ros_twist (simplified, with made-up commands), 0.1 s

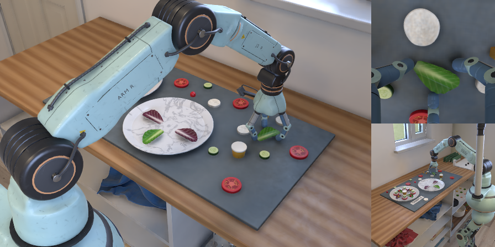R 608 -128 28, 0 -1 -100, 93 -38 0, 62, tips 0 -39 147, 34 19 146, -34 20 146. Base. Camera -267 -574 829, 59 51 -63, 65 -76 -2

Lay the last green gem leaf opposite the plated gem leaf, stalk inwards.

twist: {linear: {x: 0.000, y: 0.000, z: 0.000}, angular: {x: 0.00, y: 0.00, z: 0.00}}
gripper: {position: 0.062}
thumb: {thumb_x: 0.000, thumb_y: 0.000, thumb_z: 0.000}
index: {index_x: 0.000, index_y: 0.000, index_z: 0.000}
middle: {middle_x: 0.000, middle_y: 0.000, middle_z: 0.000}
cmd_vel: {linear: {x: 0.000, y: 0.000}, angular: {z: 0.00}}
